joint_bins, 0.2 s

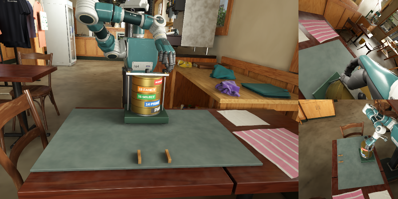R joints 125 25 -98 121 84 -79 89, 432 56 260, 0 -1 -100, 99 16 -1, 11, tips 30 38 121, 23 62 124, 6 66 125, -10 43 56, -22 42 51. Torso joints 565. Base. Camera 1266 -283 412, -90 28 -33, 28 96 6

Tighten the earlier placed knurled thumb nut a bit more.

129 127 128 129 128 127 130 0 121 127 130 128 130 129 128 128 128 128 128 128 128 128 128 128 128 128 128
